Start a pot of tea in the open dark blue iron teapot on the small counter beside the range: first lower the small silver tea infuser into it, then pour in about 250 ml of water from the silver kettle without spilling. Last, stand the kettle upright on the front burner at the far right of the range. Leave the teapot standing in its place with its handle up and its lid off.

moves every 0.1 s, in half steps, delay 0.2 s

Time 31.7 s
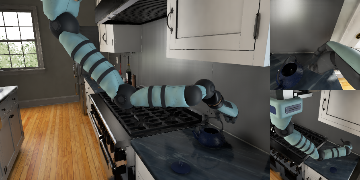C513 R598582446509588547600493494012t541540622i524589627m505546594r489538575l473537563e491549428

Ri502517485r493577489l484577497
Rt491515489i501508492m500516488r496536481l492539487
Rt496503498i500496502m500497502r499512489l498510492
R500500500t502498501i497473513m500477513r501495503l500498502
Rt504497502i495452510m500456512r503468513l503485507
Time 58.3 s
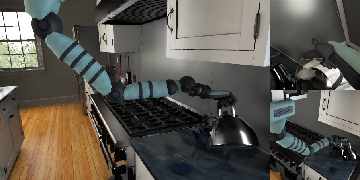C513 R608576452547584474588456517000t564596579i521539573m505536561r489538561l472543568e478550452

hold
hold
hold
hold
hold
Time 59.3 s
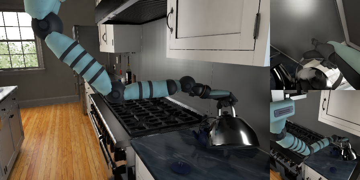C513 R608576452547584474588456517000t564596579i521539573m505536561r489538561l472543568e478550452

hold
hold
R494488501488500504500
R486488502485502506500
R489490510484502504500
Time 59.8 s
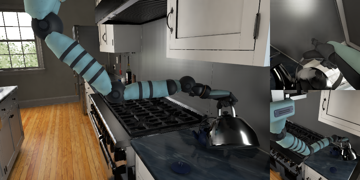C513 R608576452547584473588456518000t564596579i521540573m505536561r489538561l472543568e478550452

R496494515482500504500
R500496516482500504500
R504494518482500502500
R502494518482500502500
R502494516482500502500
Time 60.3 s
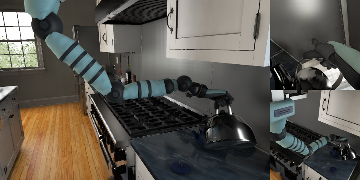C513 R606576455546581464589459522000t564596579i521539573m505536561r489537561l472543568e477550456

R502494512484500504500
R501494508486500504500
R503492506488500502500
R503492508488500504500
R503492508488500504500
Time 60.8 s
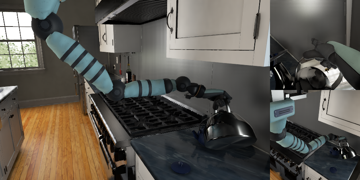C513 R606577457547578458588460525000t564596578i521540573m505536561r489537561l472543568e478549459

R503492508488500502500
R501494506488500504500
R501494506488500504500
R503490506
R501490508488500504500
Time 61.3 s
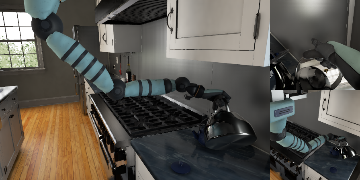C513 R606578459546576454589462526000t564596578i521540573m505536561r489537561l472543568e478548461

R503490508488500504500
R503490508488500502500
R503490506488500502500
R501488506488500504500
R501488506488500504500
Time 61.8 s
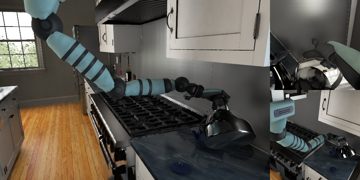C513 R606577460547574451588463528000t564596578i521540573m505536561r489537561l472543569e479547462

R503490506488500504500
R503492506488502504500
R501490508488500502500
R501490508488500502500
R501492506488500504500
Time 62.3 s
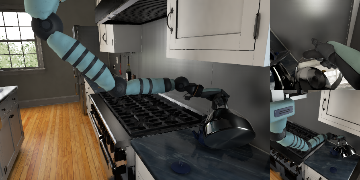C513 R606577462547571448588464529000t564596578i521539572m505536561r489537561l472543569e479547464

hold
hold
hold
hold
hold
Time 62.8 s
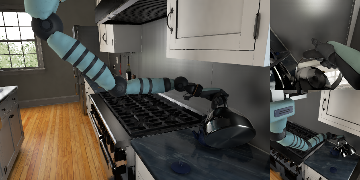C513 R606577462546571446589465530000t564596578i521540572m505536561r489537561l472543569e480546465

hold
R502490502490500503500
hold
R503492504
hold
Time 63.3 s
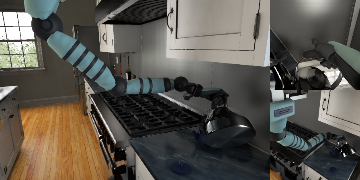C513 R606576462546570446589465531000t564596578i521540572m505536561r489537561l472543569e480546465

hold
R503490504492500501500
hold
R503492504492500503500
hold
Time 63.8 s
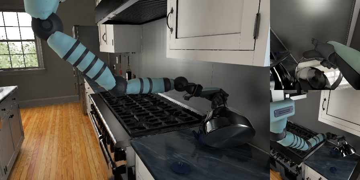C513 R606576463547569445588465531000t564596578i521540572m505536561r489537561l472543569e480546465

R500492502490500503500
R500492502
hold
hold
hold
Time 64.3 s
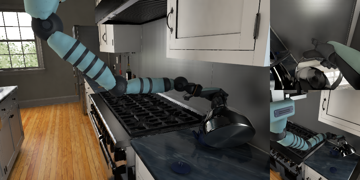C513 R606577463546569444589466531000t564596578i521540572m505536561r489537561l472543569e480546465

R503492504492500503500
hold
hold
R502490502492500503500
hold
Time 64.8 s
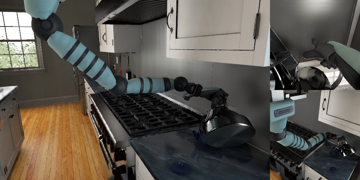C513 R606577463546569444589466531000t564596578i521540572m505536561r489537561l472543569e480545466

hold
R500492502492500501500
hold
R503492504492500503500
hold
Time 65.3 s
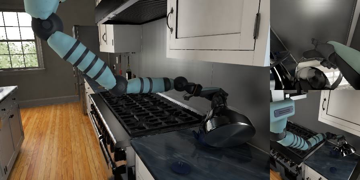C513 R606576463547568443588466531000t564596578i521540572m505536561r489537561l472543569e480545466

R503492504492500503500
R500494502490500503500
hold
R502492502
hold
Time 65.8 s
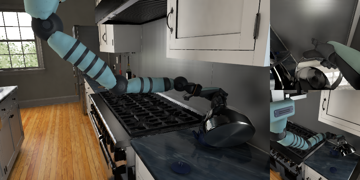C513 R606576464546567442589466532000t564596578i521540572m505536561r489537561l472543569e480545466

hold
hold
hold
R501494496498500502500
R501494490504500501500
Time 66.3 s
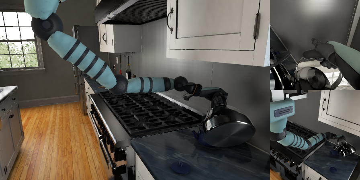C513 R606576464546567442589467532000t564596578i521540572m505536561r489537561l472543569e480545467

R502496484508500503500
R502496482510500503500
R501494480512500502500
R501494480512500502500
R502492488
